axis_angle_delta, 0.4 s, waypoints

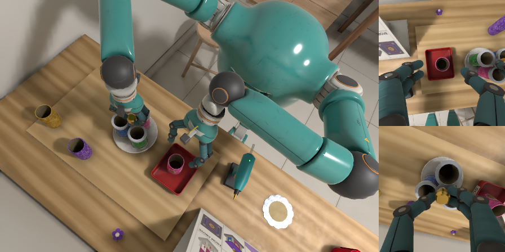R 501 -222 146, 1 1 -100, -40 92 0, 21, tips 0 -20 145, 12 18 146, -12 18 146. L 498 -28 204, 41 -5 -91, -13 -99 0, 72, tips 0 46 145, 12 -44 146, -12 -44 146. Base. Camera 671 33 812, -36 -14 -92, -60 79 12

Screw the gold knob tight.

right position: 0.0 0.1 0.0; gripper: 3.4; thumb: 0.0 -0.7 0.0; index: 0.0 0.7 0.0; middle: 0.0 0.7 0.0
left position: 0.0 0.0 0.0; gripper: 7.3; thumb: 0.0 0.0 0.0; index: 0.0 0.0 0.0; middle: 0.0 0.0 0.0
base: 0.0 0.1 0.0
